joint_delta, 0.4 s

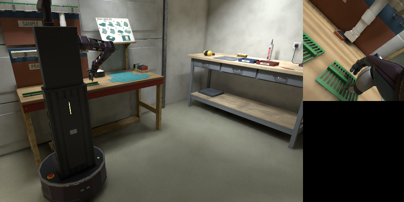R joints 50 80 -92 100 20 -20 70, 434 -385 793, 9 0 -100, 100 3 9, 29, tips 13 18 105, 20 60 106, 5 61 105, -8 34 56, -18 33 50. Torso joints 674. Base. Camera -1459 298 1301, 74 -57 -36, -61 -80 1

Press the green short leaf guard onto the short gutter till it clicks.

R499479478473440513561489t500506500i500494500m500496501r500500500l500500499 T502 B500500500
